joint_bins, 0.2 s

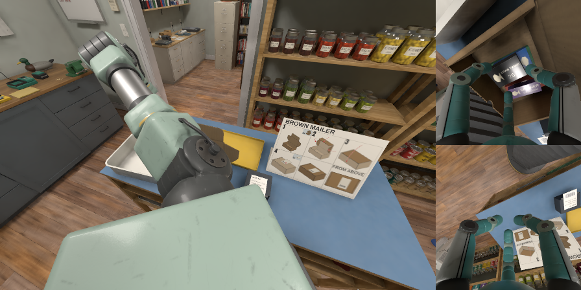R joints 109 18 -84 96 -114 124 128, 451 -31 425, 0 0 -100, 0 100 0, 24, tips 0 -20 147, 17 10 146, -17 10 146. L joints 54 123 -123 129 -134 35 67, 16 521 92, 0 0 -100, 57 82 0, 67, tips 0 42 146, 38 -20 150, -34 -20 149. Torso joints 482. Base. Head 75 47. Camera 45 81 698, 18 66 -73, 96 -27 0

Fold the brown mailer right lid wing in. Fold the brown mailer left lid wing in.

128 128 128 128 128 128 128 42 128 128 128 128 128 128 128 128 128 90 150 146 135 164 97 84 145 128 129 128 128 127 127 126 127 127 128 128 128 128 128 128
